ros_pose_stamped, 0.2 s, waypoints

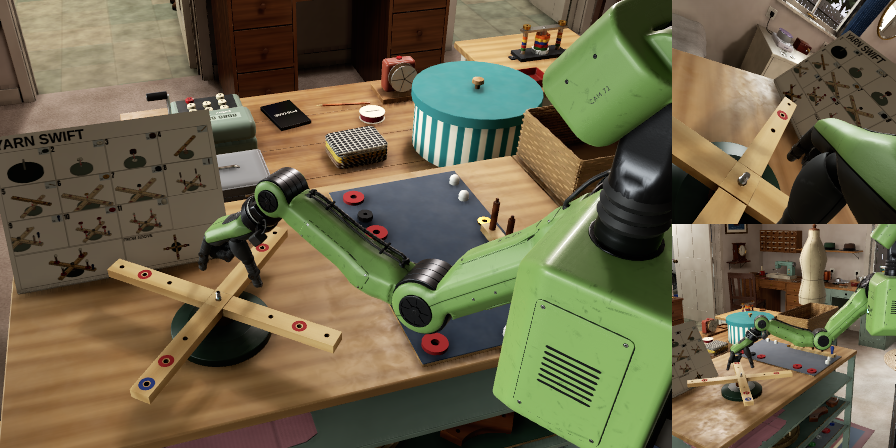R 683 -54 105, 1 0 -100, 97 26 1, 68, tips 15 -10 124, 15 102 125, 6 44 75, -10 40 66. Base. Camera -59 593 947, 49 -63 -60, -79 -62 1
pose: {position: {x: 0.6833, y: -0.0538, z: 0.1050}, orientation: {x: 0.608, y: 0.794, z: 0.004, w: 0.001}}
gripper: {position: 0.0676}
thumb: {thumb_x: 0.0151, thumb_y: -0.0096, thumb_z: 0.1237}
index: {index_x: 0.0153, index_y: 0.1021, index_z: 0.1248}
middle: {middle_x: 0.0059, middle_y: 0.0439, middle_z: 0.0748}
ring: {ring_x: -0.0098, ring_y: 0.0402, ring_z: 0.0657}
base: {forward: 0.0000, left: 0.0000, turn_left: 0.000}

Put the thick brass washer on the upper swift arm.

pose: {position: {x: 0.6832, y: -0.0535, z: 0.1151}, orientation: {x: 0.608, y: 0.794, z: 0.005, w: 0.001}}
gripper: {position: 0.0492}
thumb: {thumb_x: 0.0151, thumb_y: 0.0038, thumb_z: 0.1233}
index: {index_x: 0.0152, index_y: 0.0893, index_z: 0.1228}
middle: {middle_x: 0.0058, middle_y: 0.0434, middle_z: 0.0752}
ring: {ring_x: -0.0098, ring_y: 0.0406, ring_z: 0.0655}
base: {forward: -0.0001, left: 0.0000, turn_left: 0.000}
